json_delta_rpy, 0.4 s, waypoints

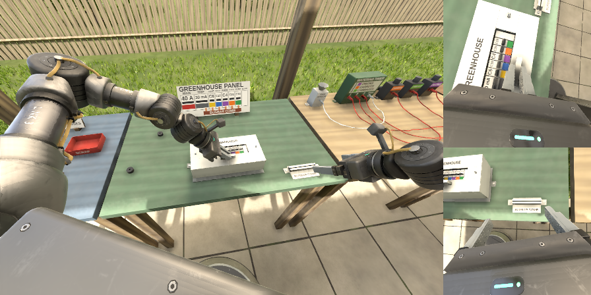R 509 -233 1036, 49 37 -79, 61 -79 0, 110. L 511 109 956, 27 -58 -77, -91 -42 0, 11. Base. Head 16 49. Camera 126 22 1455, 63 18 -75, 28 -96 0

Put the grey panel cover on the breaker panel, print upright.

{"right": {"position": {"x": -0.3, "y": -0.1, "z": 0.1}}, "left": {"position": {"x": 0.3, "y": -0.2, "z": -8.2}, "rotation": {"roll": 0.0, "pitch": -0.3, "yaw": 0.0}, "grip": 0.00}, "head": {"pan": -0.1, "tilt": 0.0}}
